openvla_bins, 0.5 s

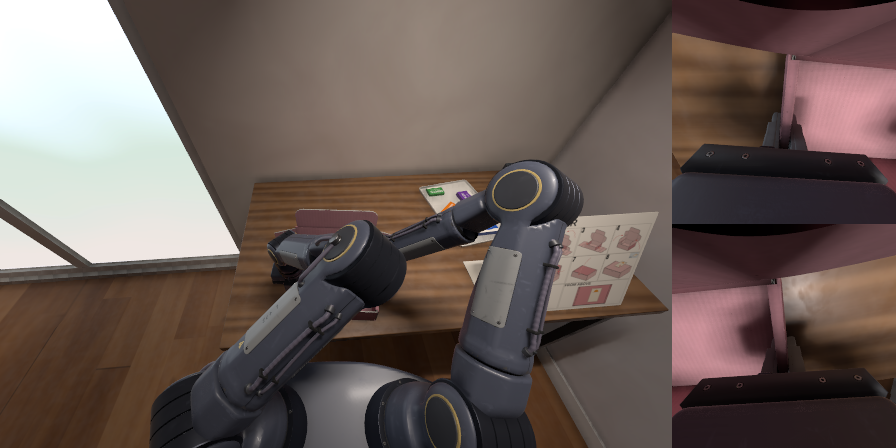R 117 216 766, 0 65 76, 100 3 -3, 9. L -122 204 767, 0 65 76, 100 3 -3, 10. Base. Head 0 49. Camera 743, 0 -65 -76

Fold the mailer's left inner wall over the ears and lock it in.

128 128 128 128 128 128 16 128 134 134 128 127 129 14 128 128 128 128 128
